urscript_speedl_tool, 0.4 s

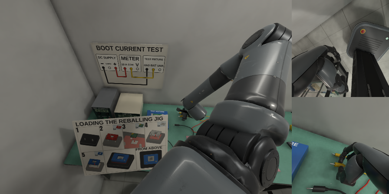R 263 641 447, -15 99 1, 40 5 92, 0, tips 17 35 107, 25 56 108, 6 44 68, -13 40 60. L -200 721 -197, 92 39 -4, 38 -85 36, 29, tips 17 -15 108, 27 -77 109, 6 -44 75, -13 -40 67. Base. Head -43 45. Camera 1446, 0 70 71, 100 0 0

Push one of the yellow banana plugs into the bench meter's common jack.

speedl(in_tool([-0.001, 0.001, -0.005, 0.00, 0.00, 0.00]), a=5) # right
rq_move(254) # right
set_thumb([0.000, 0.000, 0.000]) # right
set_index([0.000, 0.000, 0.000]) # right
set_middle([0.000, 0.003, -0.007]) # right
set_ring([0.000, 0.003, -0.002]) # right
speedl(in_tool([0.000, 0.000, 0.000, 0.00, 0.00, 0.00]), a=5) # left
rq_move(178) # left
set_thumb([0.000, 0.000, 0.000]) # left
set_index([0.000, 0.000, 0.000]) # left
set_middle([0.000, 0.000, 0.000]) # left
set_ring([0.000, 0.000, 0.000]) # left
set_base([0.000, 0.000, 0.000])
set_head([0.00, 0.00])
